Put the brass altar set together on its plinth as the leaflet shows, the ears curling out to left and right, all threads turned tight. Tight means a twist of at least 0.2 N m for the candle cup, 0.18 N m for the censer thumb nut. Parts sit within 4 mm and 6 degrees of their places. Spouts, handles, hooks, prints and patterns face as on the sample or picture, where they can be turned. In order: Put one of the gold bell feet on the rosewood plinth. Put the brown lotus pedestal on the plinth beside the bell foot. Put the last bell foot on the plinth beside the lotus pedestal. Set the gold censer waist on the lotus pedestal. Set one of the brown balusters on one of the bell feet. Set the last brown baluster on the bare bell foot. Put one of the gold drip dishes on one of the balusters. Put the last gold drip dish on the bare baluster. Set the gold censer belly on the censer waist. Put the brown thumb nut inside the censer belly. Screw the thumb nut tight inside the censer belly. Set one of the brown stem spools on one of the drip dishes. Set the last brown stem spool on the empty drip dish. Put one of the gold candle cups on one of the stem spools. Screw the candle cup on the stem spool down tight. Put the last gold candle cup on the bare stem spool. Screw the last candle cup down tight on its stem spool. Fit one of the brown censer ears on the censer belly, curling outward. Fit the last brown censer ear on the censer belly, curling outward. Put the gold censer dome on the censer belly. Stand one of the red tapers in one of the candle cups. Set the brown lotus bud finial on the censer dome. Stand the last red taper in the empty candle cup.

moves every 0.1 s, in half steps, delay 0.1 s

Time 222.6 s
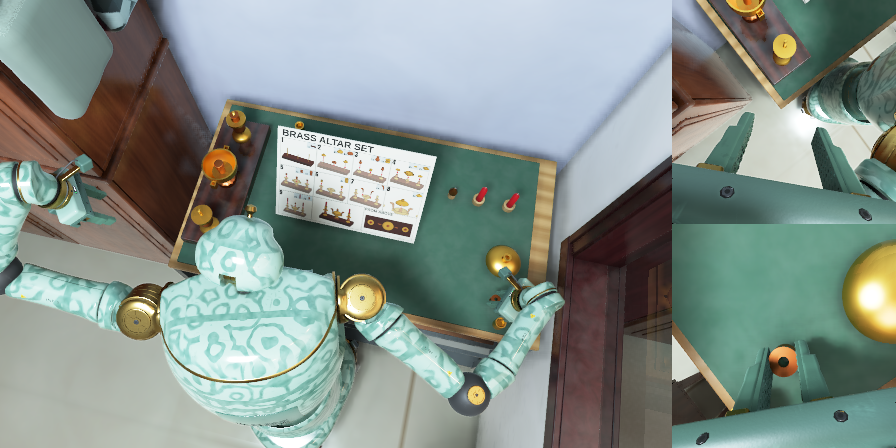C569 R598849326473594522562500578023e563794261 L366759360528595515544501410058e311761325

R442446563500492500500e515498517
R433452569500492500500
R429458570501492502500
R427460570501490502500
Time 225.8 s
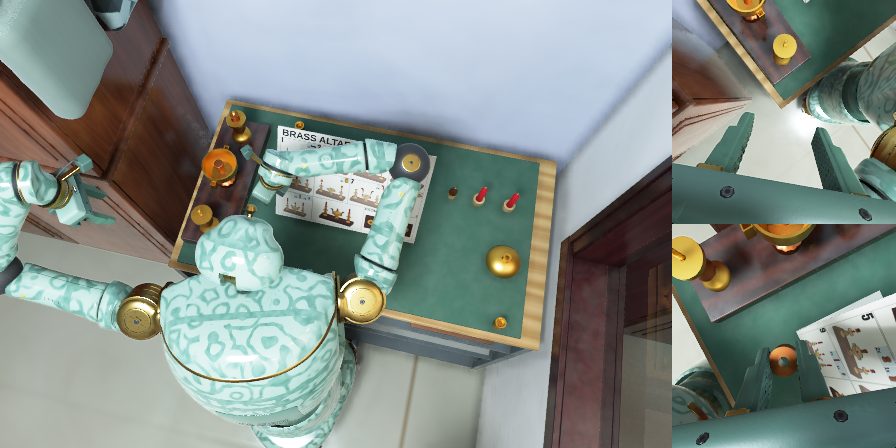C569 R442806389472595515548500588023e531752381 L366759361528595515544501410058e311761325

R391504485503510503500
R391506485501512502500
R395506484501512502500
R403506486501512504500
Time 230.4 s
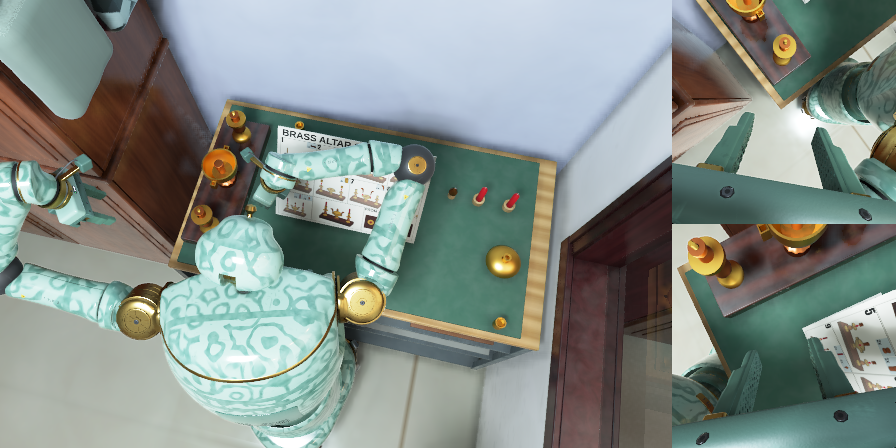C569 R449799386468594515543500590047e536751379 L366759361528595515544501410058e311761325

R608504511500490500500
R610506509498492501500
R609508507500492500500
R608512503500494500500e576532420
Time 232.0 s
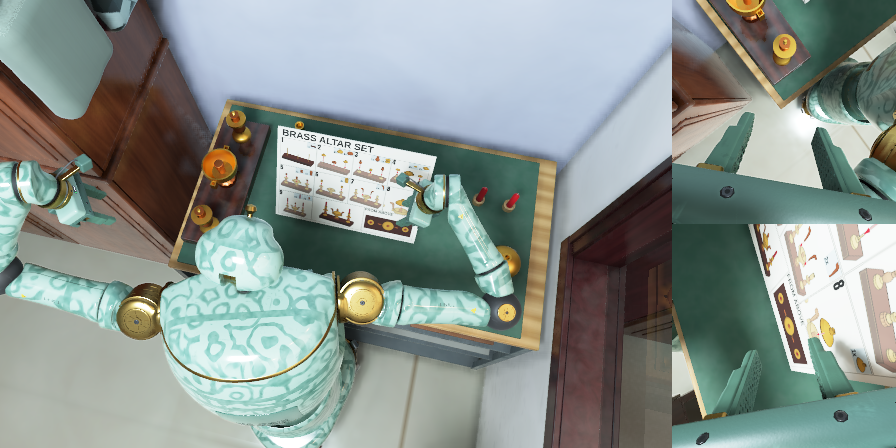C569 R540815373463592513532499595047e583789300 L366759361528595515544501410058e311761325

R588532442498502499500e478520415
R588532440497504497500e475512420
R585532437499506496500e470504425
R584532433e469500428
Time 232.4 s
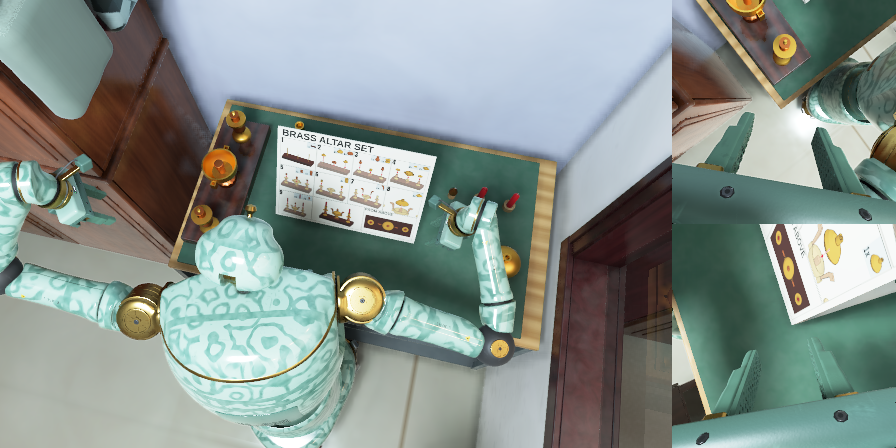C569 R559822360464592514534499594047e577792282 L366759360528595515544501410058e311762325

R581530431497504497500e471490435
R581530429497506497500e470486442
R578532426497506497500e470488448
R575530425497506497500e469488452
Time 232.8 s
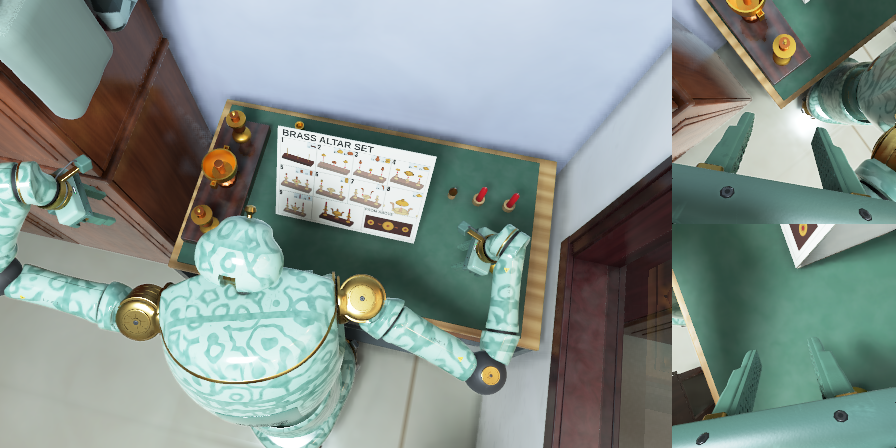C569 R576829345466593515538499593047e571790270 L366759360528595515544501410058e311761325

R573528421497508495500e470484456
R567528416497508495500e471484460
R564526413497508495500e472486464
R560526412497510495500e470486464
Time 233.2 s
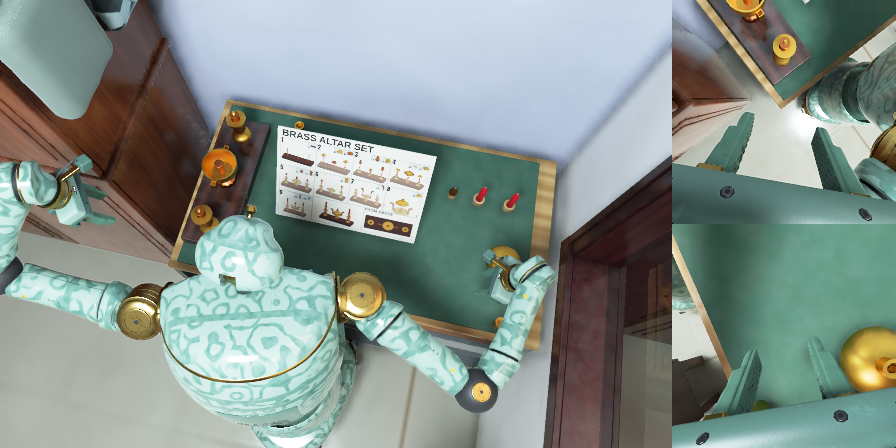C569 R589834330469594515542499591047e566788263 L366759360528595515544501410058e311761325

R551524417497510495500e474492472
R543520425497508495500
R531514442497506495500
R519510462
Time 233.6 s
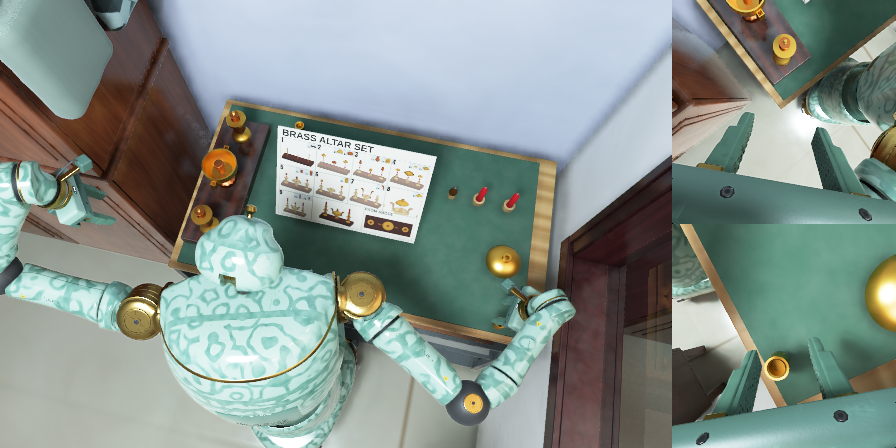C569 R600840312473595516549499587047e560785256 L366759360528595515544501410058e311761325

R510506481499502498500
hold
hold
hold
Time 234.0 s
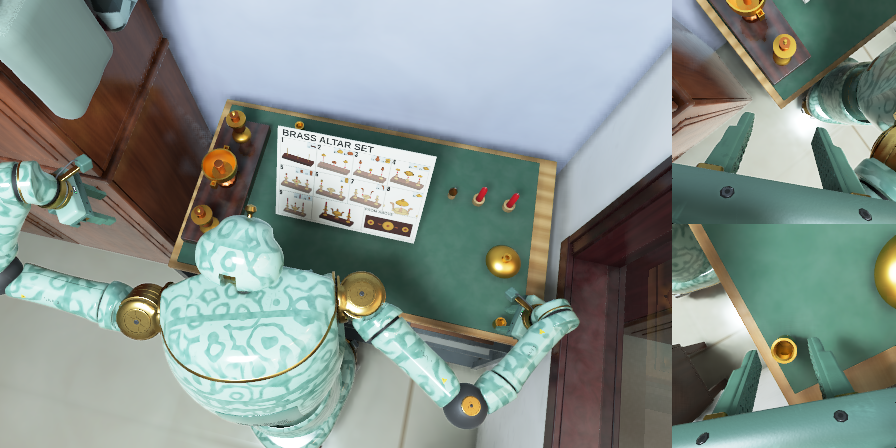C569 R601840310474595516549499587047e559785255 L366759360528595515544501410058e311761325

hold
hold
R500498500
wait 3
R498516499
R496532499
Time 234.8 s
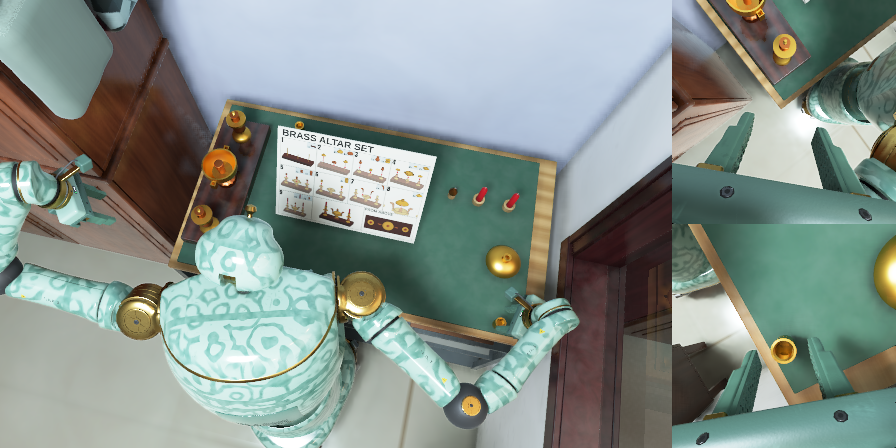C569 R601842310474595515549499587047e559786255 L366759360528595515544501410058e311761325

R498540499
R499542498e499528502
R500534500
R500524500
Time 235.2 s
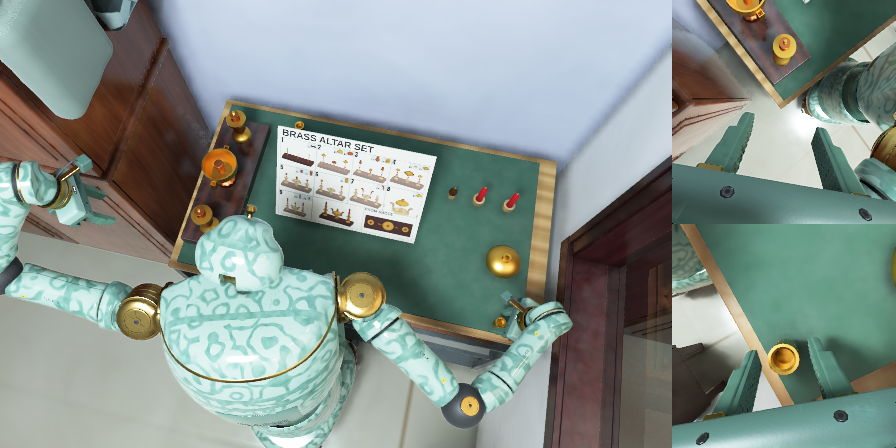C569 R601849310474595516549499587047e558790255 L366759360528595515544501410058e311761325

hold
hold
R500500500
hold
R500500500500500500460
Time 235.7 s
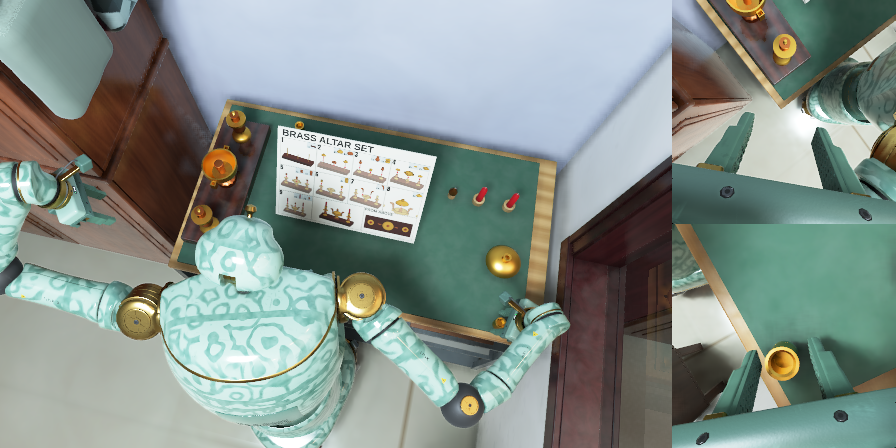C569 R601852310474595515549499587047e558791256 L366759360528595515544501410058e311761325

R499498498500500500460
R499498498500500500460
hold
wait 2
R500484500
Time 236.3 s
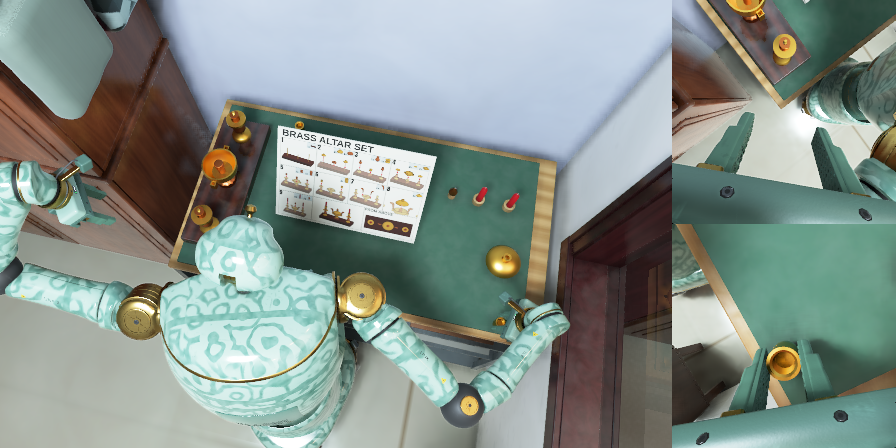C569 R601852309474595515549499587028e558791256 L366759360528595515544501410058e311761325

R499468504
R490456519498498501500
R479448539500496500500e510484508
R469450562500494500500e516494514
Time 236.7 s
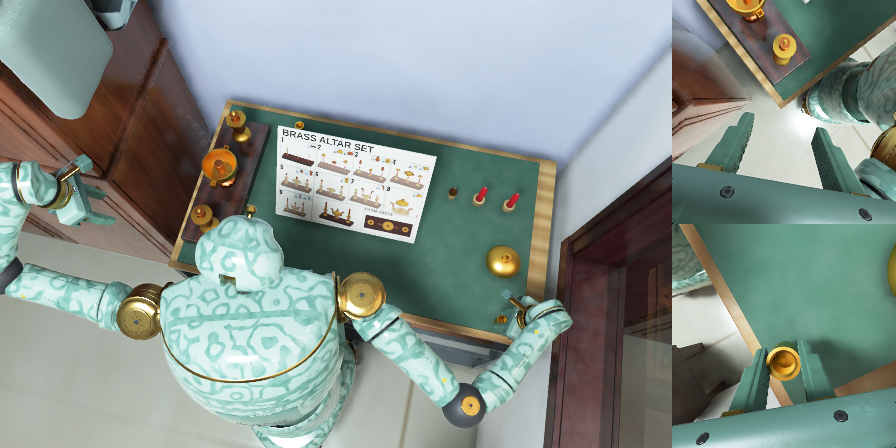C569 R599844312474596514548500587028e560787256 L366759360528595515544501410058e311761325

R458454579501492502500e525498525
R452460585501490502500e528502530
R448466586501492502500
R443468583502492501500
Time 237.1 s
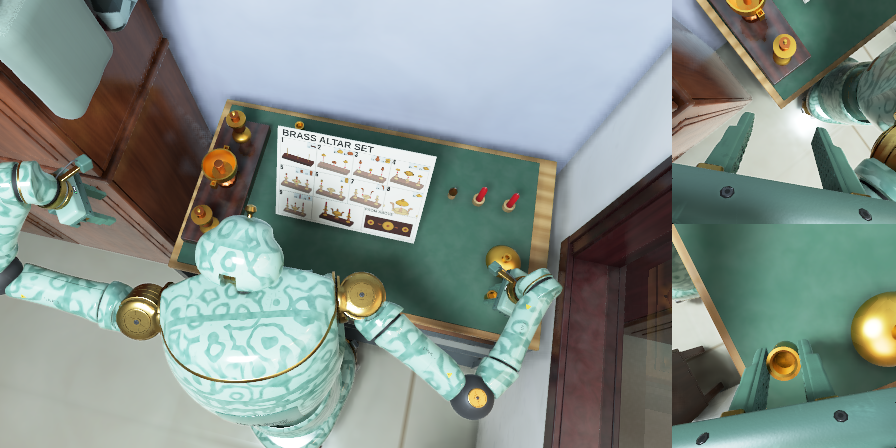C569 R590835329473595513543500590028e566787263 L366759361528595515544501410058e311761325

R438468580502492501500e532508543
R433468577501492502500e533512549
R431470576500492500500e535508555
R427470570502492499500e532506560
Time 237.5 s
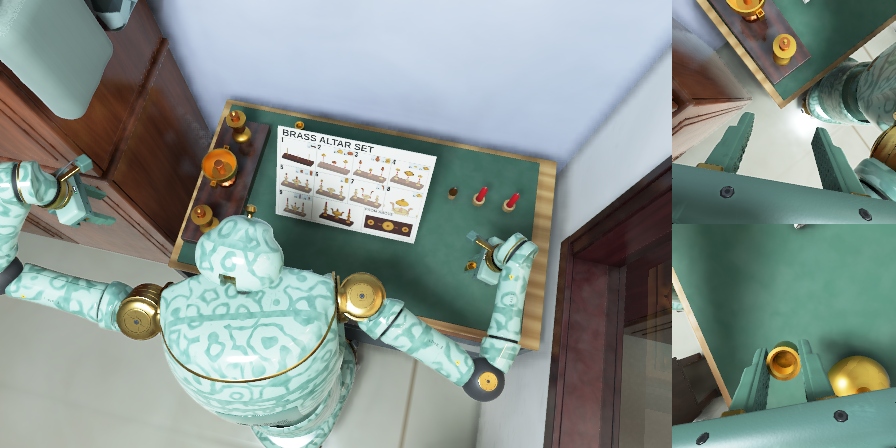C569 R578829345472595511538500592028e571788270 L366759360528595515544501410058e311761325

R422470568502494501500e531508564
R420470566501494502500
R419470562500494500500
R416472559500494500500
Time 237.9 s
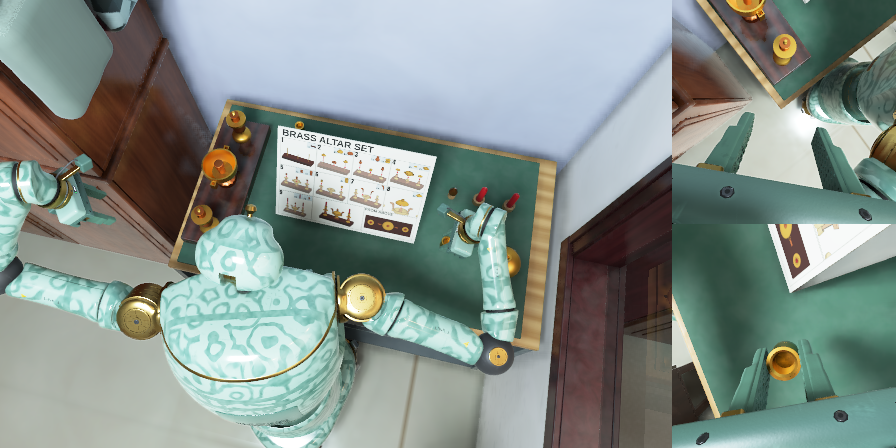C569 R561823360472595510533500594028e578789284 L366759361528595515544501410058e311761325

R414472558502494501500
R413472554502494501500
R410474550
R407474547501496502500
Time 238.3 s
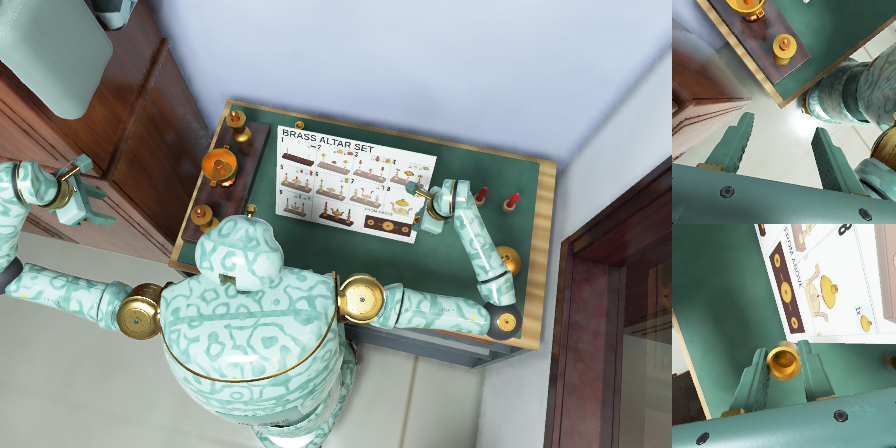C569 R540816373472596508529500596028e584784308 L366759361528595515544501410058e311761325

R404476545
R403478540501498502500
R402478536
R398478530e474456598 Le499500498
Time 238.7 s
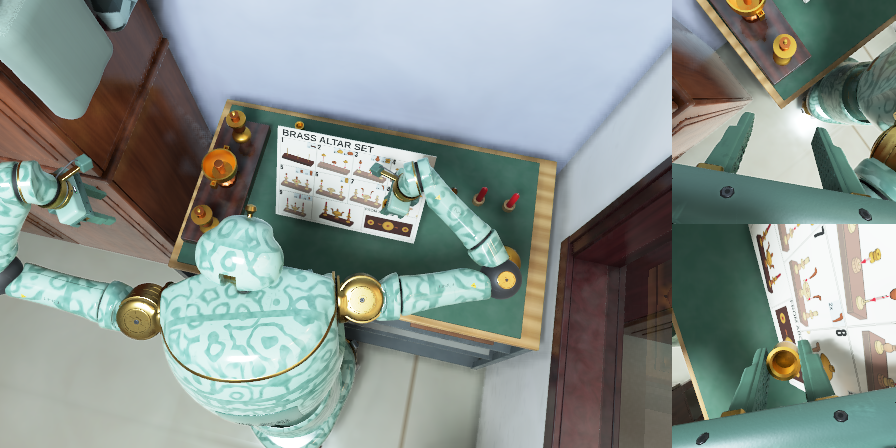C569 R519811382472596507527501596028e582776330 L366759361528595515544501410058e311761325

R397480527502498501500e465452596
R396482523
R395484519501502502500
R394486515
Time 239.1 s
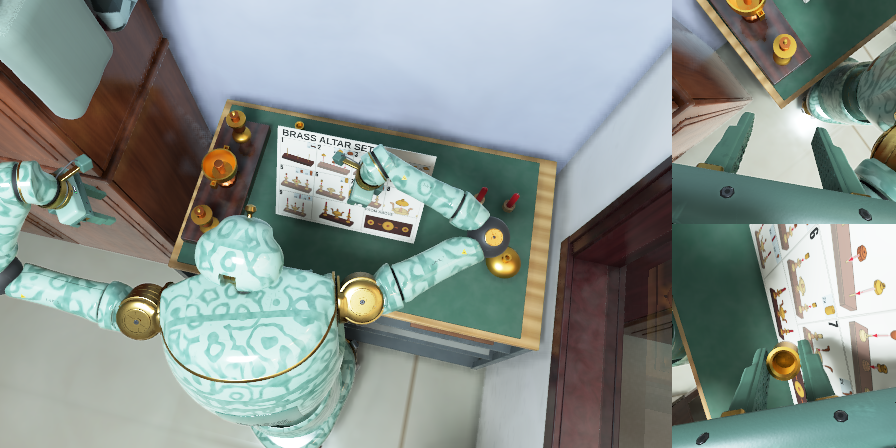C569 R500808387472596507526500597028e576769346 L366759360528595515544501410058e311761325

R393486511501502502500
R392488507501504502500
R394490505501504502500e416468574
R393490501501504502500
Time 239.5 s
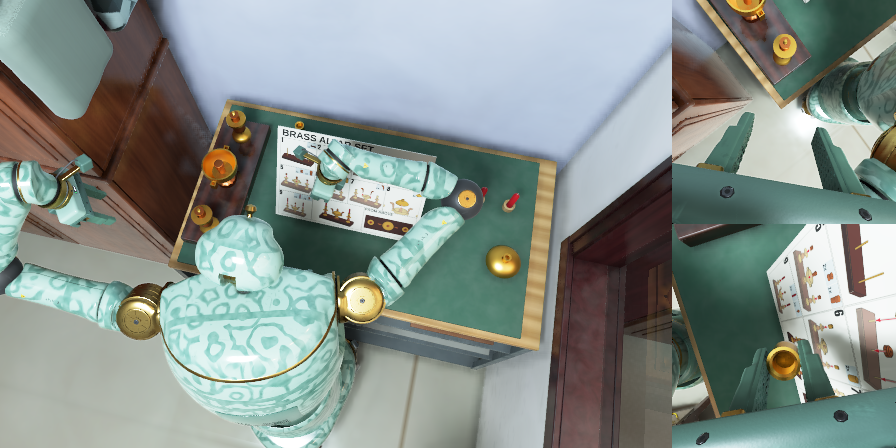C569 R474805389473596507529501596028e556760369 L366759361528595515544501410058e311761325

R392490499501506502500
R392492497501508502500
R393494493502508501500
R392496491502508501500
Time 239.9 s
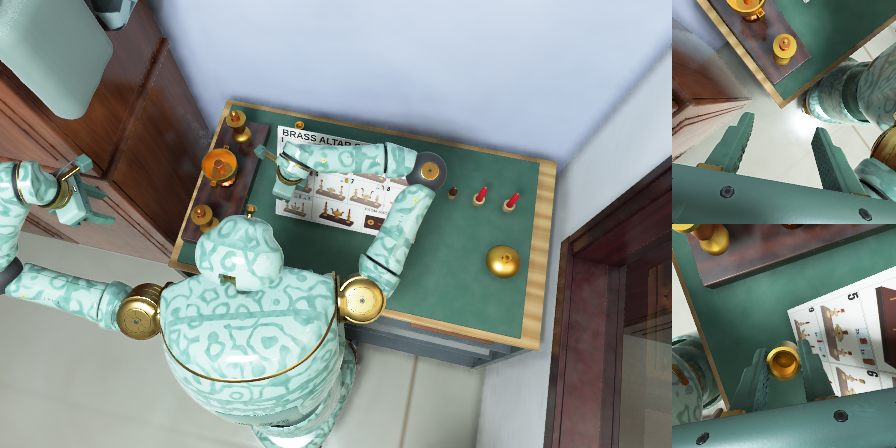C569 R454804389473596508532501595028e541757379 L366759361528595515544501410058e311761325

R392496491501508504500
R392498491501510504500
R392500491501510502500
R392500489501510502500
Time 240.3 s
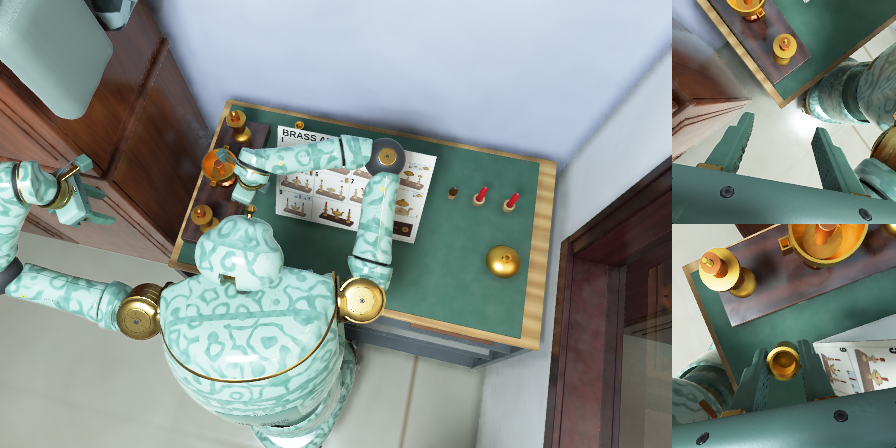C569 R428804386474596511539500592028e511753386 L366759361528595515544501410058e311761325

R393502486501512502500
R404504488502512501500
R416506489503510503500
R436504492501508504500
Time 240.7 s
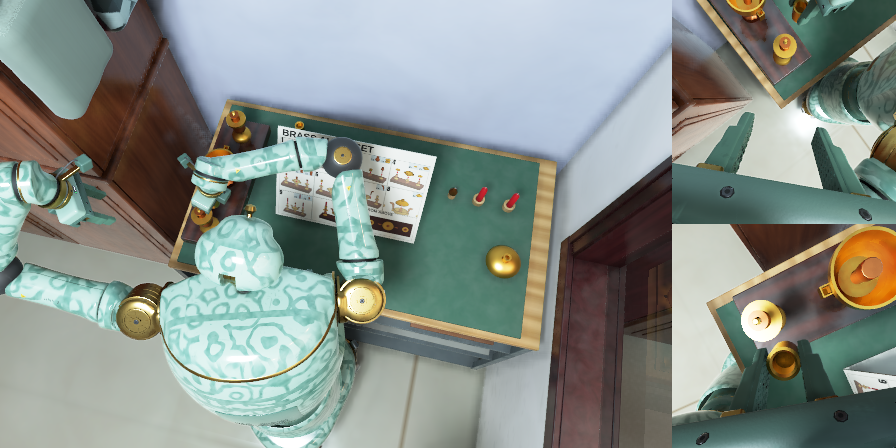C569 R406805383475596513546500589028e490753384 L366759361528595515544501410058e311761325

R458502496501506502500
R480500501
hold
hold
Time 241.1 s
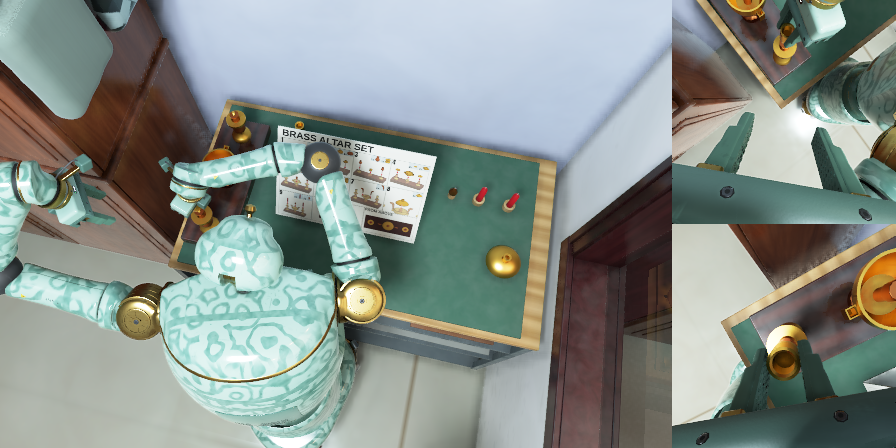C569 R398806382474596514549500587028e484754383 L366759361528595515544501410058e311761325

R502498499
hold
hold
hold
R501498498
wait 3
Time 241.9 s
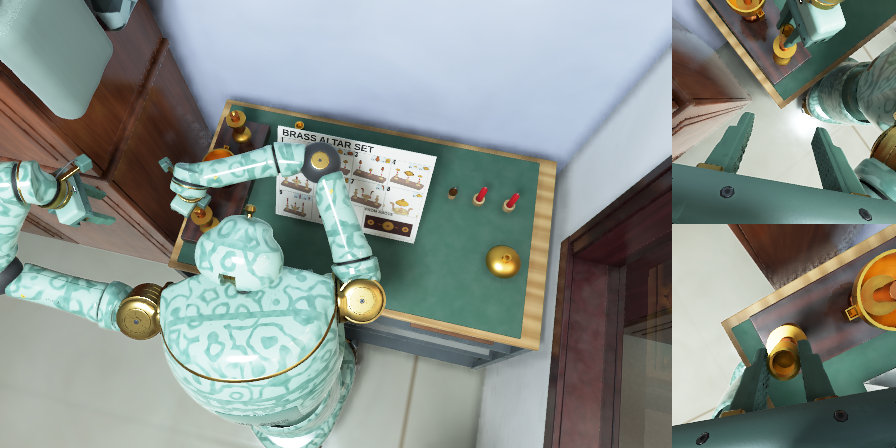C569 R398806382474596514549500587028e485754383 L366759361528595515544501410058e311761325

R499500498
R499504498
R501508498
R502508499
R500506500
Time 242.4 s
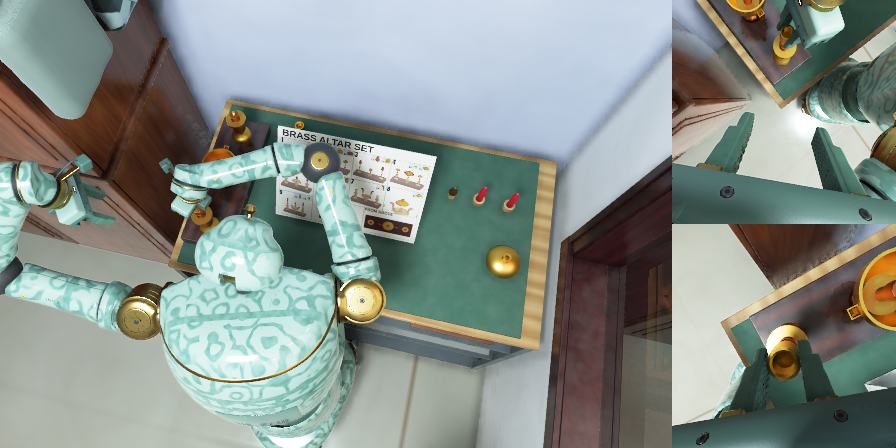C569 R398807382474596514549500587028e485754383 L366759361528595515544501410058e311761325

R499506498
R499508498
R500508500
R502508499
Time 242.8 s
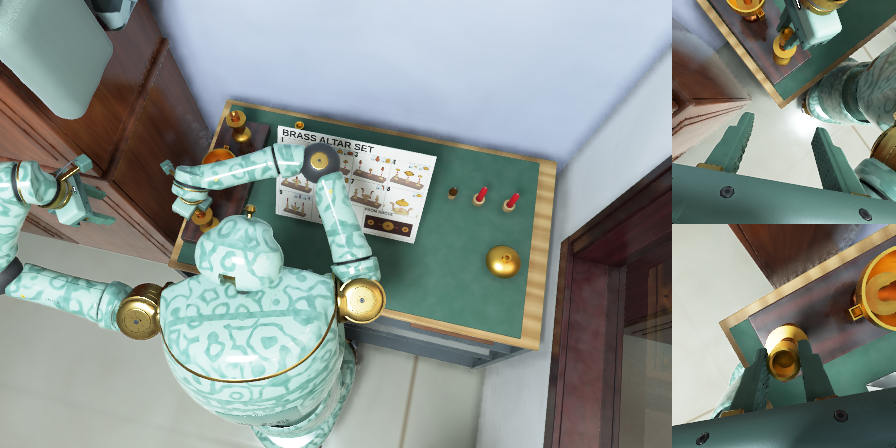C569 R398810382474596514549500587028e484755384 L366759361528595515544501410058e311761325

R501506498
R500504500
R500502500
hold
hold
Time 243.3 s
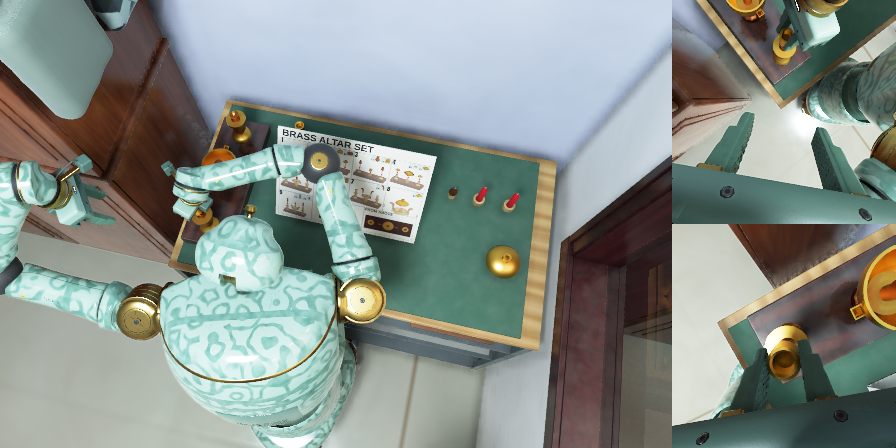C569 R398810382474596514549500587028e484756384 L366759360528595515544501410058e311761325

R500498500
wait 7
R500498500500500500512
hold
hold
hold
hold
hold
R501500498
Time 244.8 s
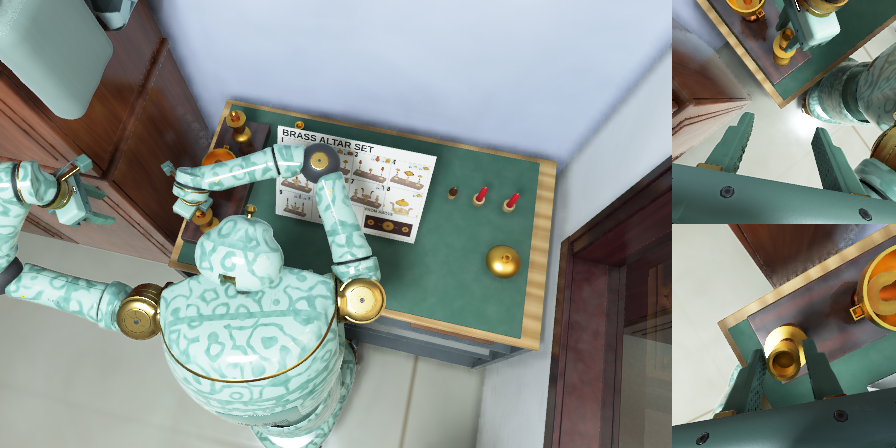C569 R398810382474596514549500587040e484756384 L366759361528595515544501410058e311761325

R501502498497500497500
R501504498496500493500
R501504498493500489500
R501502498492500484500
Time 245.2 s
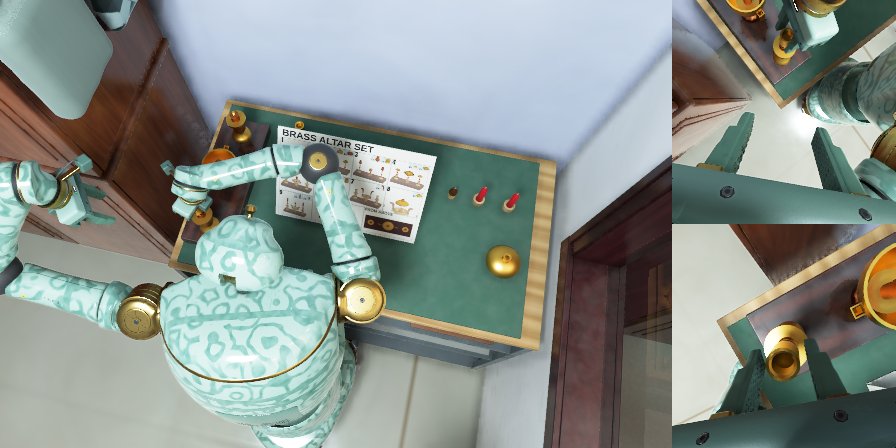C569 R398811382478597512549500587040e482756383 L366759361528595515544501410058e311761325

R501500498488500478500
R503500497488500476500
R503500497488500478500
R503500497489494482500
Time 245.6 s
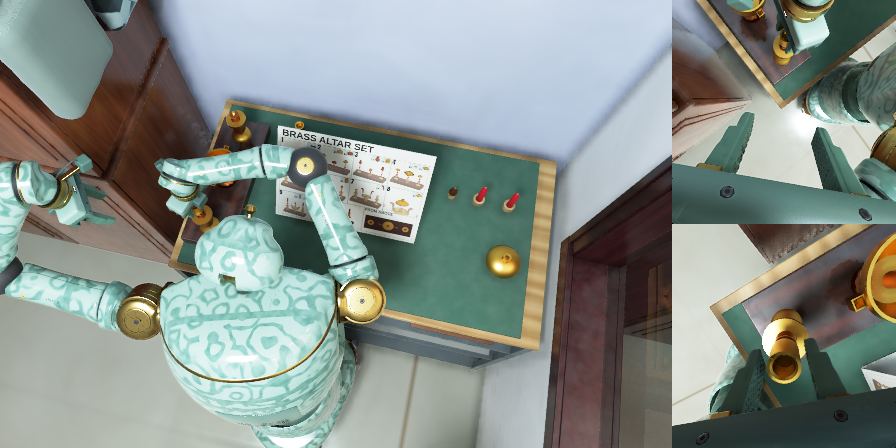C569 R399811381493600504549500587040e474754379 L366759361528595515544501410058e311761325

R501498498495472489500
R502498499499446496500
R500498500500422500500
R500500500501404502500
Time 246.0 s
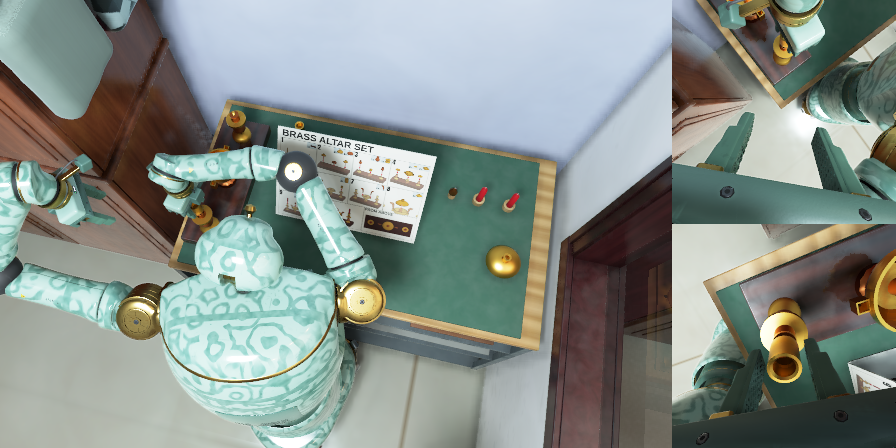C569 R399811381500600499530501595040e472753378 L366759361528595515544501410058e311761325

R499500498501398502500
R502498499500398500500
R502498499500398500500
R499500498500396500500
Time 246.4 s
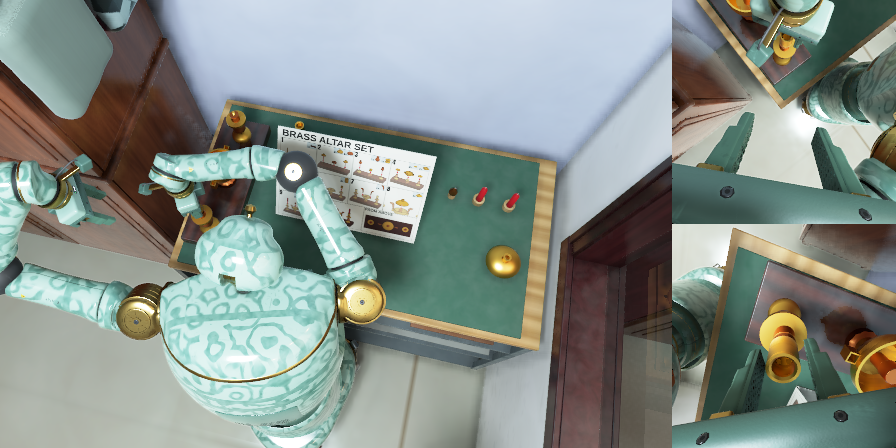C569 R399811381500600499458500591040e472752377 L366759361528595515544501410058e311761325

R499500498500396500500
R500498500500398500500
R500498500501398502500
R501498498501398502500
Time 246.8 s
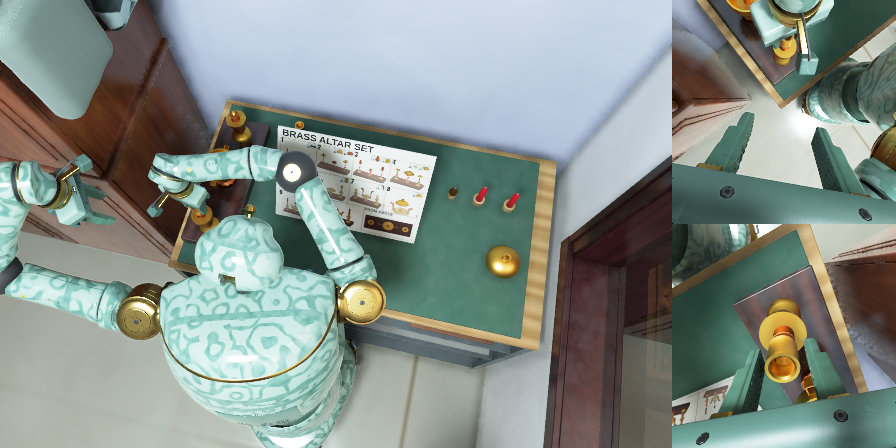C569 R399811381500600500407500536040e471751377 L366759361528595515544501410058e311761325

R501500498500398500500
R500500500500398500500
R500498500500402500500
R502498499500414500500
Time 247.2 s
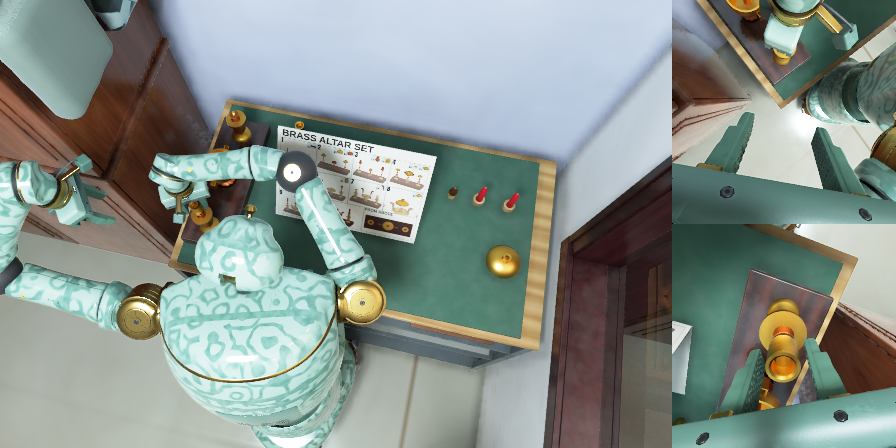C569 R399811381500600499408499461040e472751377 L366759361528595515544501410058e311761325

R501500498500450500500
R499500498500484500500
hold
hold
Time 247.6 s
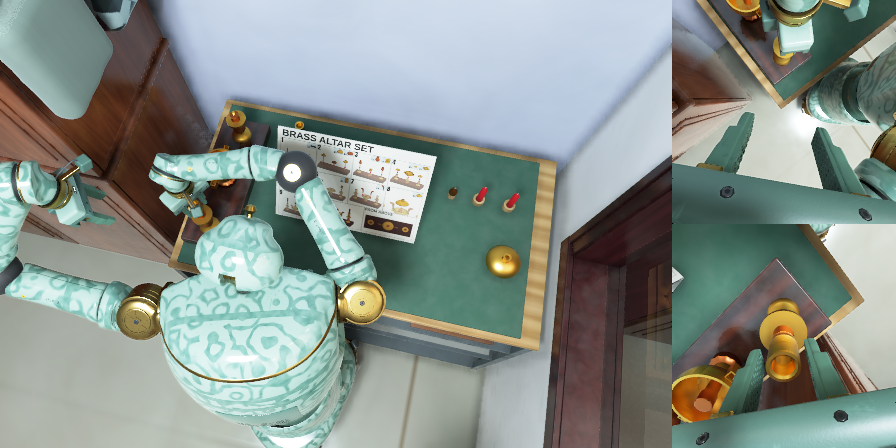C569 R399811381500600499431499427040e471751376 L366759361528595515544501410058e311761325

R502498499502500499484
hold
R500498500500500500500
hold
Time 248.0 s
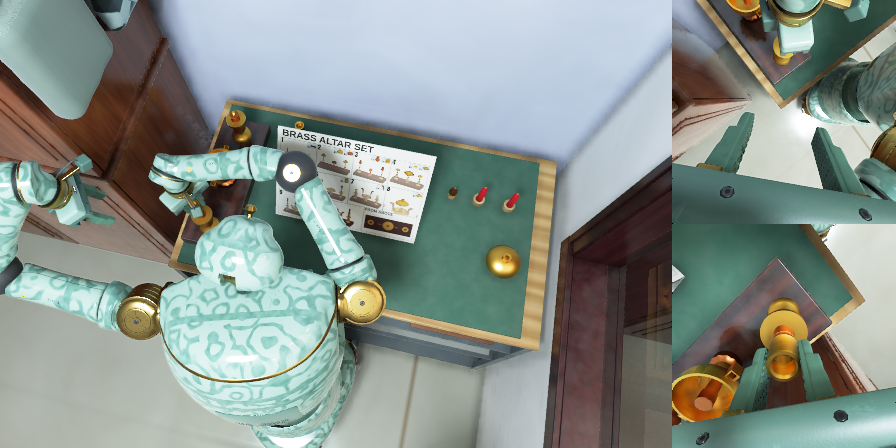C569 R399811381500600500431500427028e471751376 L366759361528595515544501410058e311761325

R499498498500506500500
R499498498500530500494
R499498498500558500500
R499498498500582500500
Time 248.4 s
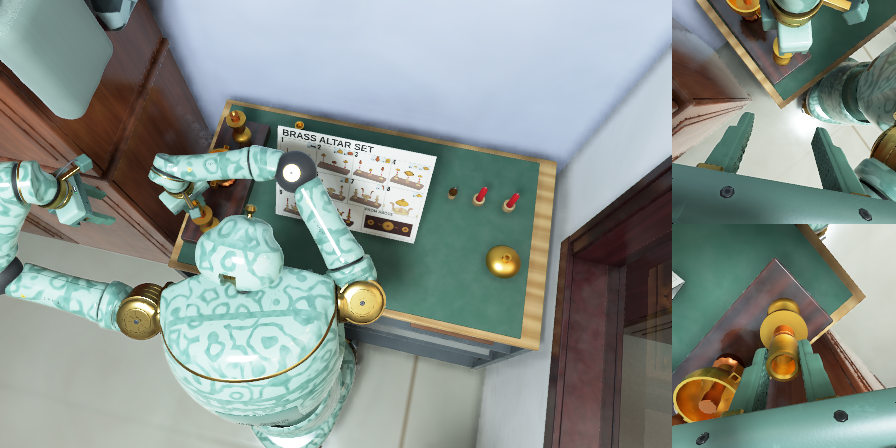C569 R399811381500600500421500439028e471751376 L366759361528595515544501410058e311761325

R499498498500600500500e499508504
R499498498500608500500
R499498498500608500500
R499498498500608500500
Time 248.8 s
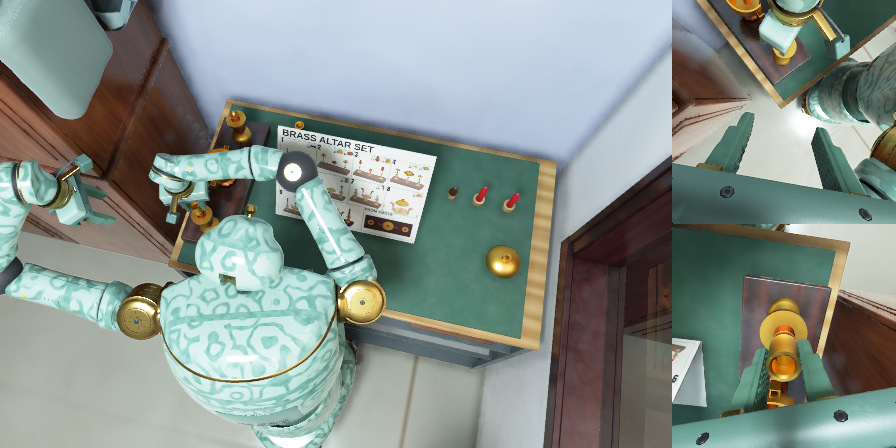C569 R399811381500600500400500499028e472752377 L366759361528595515544501410058e311761325

R498498499500608500500
R498498499500608500500
R498498499500608500500
R498498499500608500500
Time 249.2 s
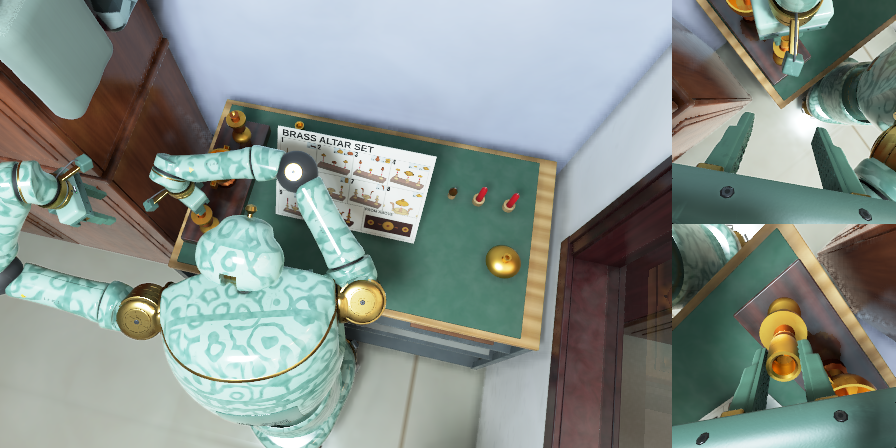C569 R399811381500600500430500572028e472752377 L366759361528595515544501410058e311761325

R498498499500608500500
R498498499500608500500
R498500499500608500500
R498500501500608500500
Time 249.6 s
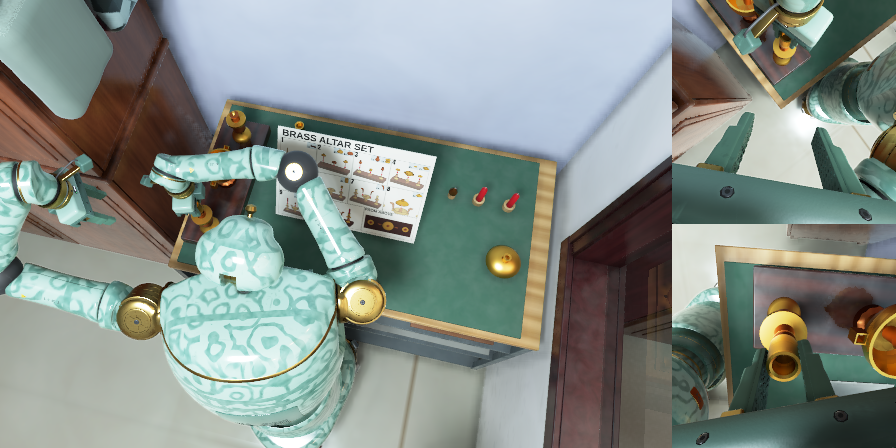C569 R399811381500600500504500600028e472752377 L366759361528595515544501410058e311761325

R498500501500608500500e499512504
R498500501500608500500
R496500501500608500500
R498500501500608500500
